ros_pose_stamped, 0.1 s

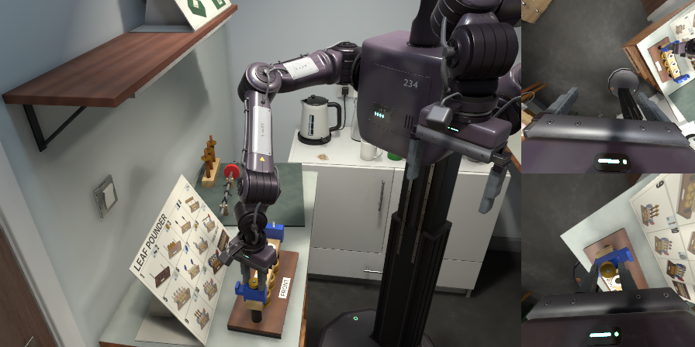R 554 -60 165, 0 -1 -100, 28 -96 1, 36. L 432 302 574, 0 0 -100, 0 -100 0, 110. Base. Camera 975 542 930, -52 -68 -52, -78 62 -4
right_pose: {position: {x: 0.5542, y: -0.0600, z: 0.1645}, orientation: {x: 0.990, y: 0.142, z: -0.002, w: 0.004}}
right_gripper: {position: 0.0363}
left_pose: {position: {x: 0.4315, y: 0.3018, z: 0.5737}, orientation: {x: 1.000, y: 0.000, z: -0.001, w: 0.001}}
left_gripper: {position: 0.1100}
base: {forward: 0.0000, left: 0.0000, turn_left: 0.000}

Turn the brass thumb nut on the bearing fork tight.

right_pose: {position: {x: 0.5543, y: -0.0601, z: 0.1644}, orientation: {x: 0.929, y: 0.369, z: -0.002, w: 0.005}}
left_pose: {position: {x: 0.4318, y: 0.3013, z: 0.5742}, orientation: {x: 1.000, y: 0.000, z: -0.001, w: 0.001}}
base: {forward: -0.0001, left: -0.0001, turn_left: 0.000}
